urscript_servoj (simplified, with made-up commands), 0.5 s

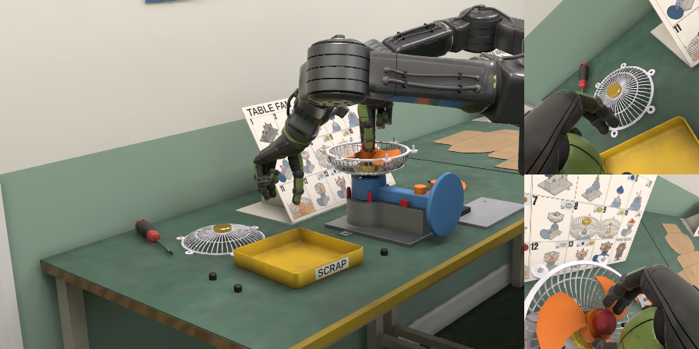R joints 101 1 -101 80 75 -106 128, 510 3 195, 0 -1 -100, 61 -79 1, 37, tips 15 21 124, 24 74 125, 6 73 125, -10 41 59, -22 41 54. L joints 110 58 -123 109 60 -50 66, 528 274 135, 0 -1 -100, -100 -1 0, 54, tips 15 -12 124, 24 -81 125, 6 -81 125, -10 -41 66, -21 -39 59. Torso joints 411. Base. Camera -454 1348 557, 67 -70 -25, -73 -68 -5
right: servoj([1.7697, 0.0127, -1.7563, 1.4045, 1.3020, -1.8533, 2.2372])
right: rq_move(156)
right: set_thumb([0.015, 0.021, 0.124])
right: set_index([0.024, 0.074, 0.125])
right: set_middle([0.006, 0.073, 0.125])
right: set_ring([-0.010, 0.041, 0.059])
right: set_little([-0.022, 0.041, 0.054])
left: servoj([1.9225, 1.0051, -2.1521, 1.8980, 1.0427, -0.8715, 1.1503])
left: rq_move(111)
left: set_thumb([0.015, -0.012, 0.124])
left: set_index([0.024, -0.081, 0.125])
left: set_middle([0.006, -0.081, 0.125])
left: set_ring([-0.010, -0.041, 0.066])
left: set_little([-0.021, -0.039, 0.059])
set_torso([0.411])
set_base([0.000, 0.000, 0.0000])

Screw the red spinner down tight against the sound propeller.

right: servoj([1.7985, 0.3299, -1.7631, 1.7817, 1.1054, -1.3196, 1.4857])
right: rq_move(154)
right: set_thumb([0.016, 0.020, 0.124])
right: set_index([0.024, 0.073, 0.125])
right: set_ring([-0.010, 0.041, 0.064])
right: set_little([-0.021, 0.039, 0.059])
left: servoj([1.9262, 1.0066, -2.1518, 1.8974, 1.0482, -0.8729, 1.1451])
left: set_index([0.024, -0.082, 0.125])
left: set_ring([-0.010, -0.041, 0.065])
set_torso([0.410])
set_base([0.000, 0.000, -0.0003])
